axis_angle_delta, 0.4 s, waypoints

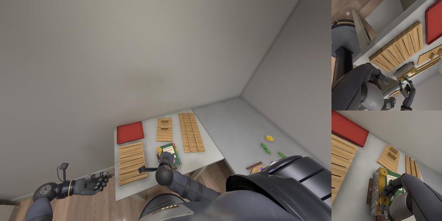R 333 -82 72, 0 0 -100, 92 -40 0, 16, tips 15 31 124, 24 62 125, 5 62 125, -10 43 56, -22 42 51. L 344 202 152, 0 -99 17, 0 17 99, 19, tips 15 -23 124, 15 -71 125, 7 -43 74, -10 -40 66, -21 -39 59. Base. Camera 125 -25 771, 64 -21 -74, -31 -95 0

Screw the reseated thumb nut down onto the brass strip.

right position: -0.1 0.1 0.1; rotation: -0.01 0.00 -1.00 26.5; gripper: 0.2; thumb: 0.3 2.0 -0.7; index: -0.3 -1.1 -0.4; middle: 0.0 -1.1 -0.5; ring: 0.0 0.0 0.0; little: 0.0 0.0 0.0
left position: 0.0 0.0 0.0; gripper: 1.9; thumb: 0.0 0.0 0.0; index: 0.0 0.0 0.0; middle: 0.0 0.0 0.0; ring: 0.0 0.0 0.0; little: 0.0 0.0 0.0
base: 0.0 0.0 0.0
